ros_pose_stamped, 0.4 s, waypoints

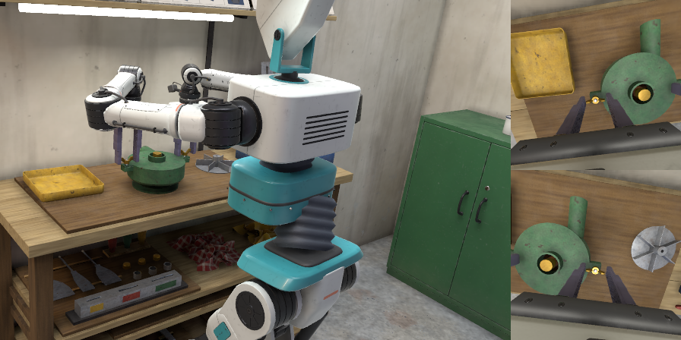R 532 -68 118, 0 0 -100, -8 -100 0, 50. L 549 146 119, 0 0 -100, -9 -100 0, 50. Base. Camera -802 1047 708, 63 -70 -34, -71 -70 12
right_pose: {position: {x: 0.5316, y: -0.0683, z: 0.1180}, orientation: {x: 0.999, y: -0.041, z: 0.002, w: 0.001}}
right_gripper: {position: 0.0500}
left_pose: {position: {x: 0.5489, y: 0.1465, z: 0.1191}, orientation: {x: 0.999, y: -0.043, z: -0.001, w: 0.001}}
left_gripper: {position: 0.0498}
base: {forward: 0.0000, left: 0.0000, turn_left: 0.000}

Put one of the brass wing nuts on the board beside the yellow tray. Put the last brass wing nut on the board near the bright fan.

right_pose: {position: {x: 0.5314, y: -0.0679, z: 0.1181}, orientation: {x: 0.999, y: -0.041, z: 0.000, w: 0.000}}
right_gripper: {position: 0.0470}
left_pose: {position: {x: 0.5494, y: 0.1468, z: 0.1188}, orientation: {x: 0.999, y: -0.040, z: 0.000, w: -0.001}}
left_gripper: {position: 0.0468}
base: {forward: -0.0002, left: 0.0000, turn_left: 0.000}
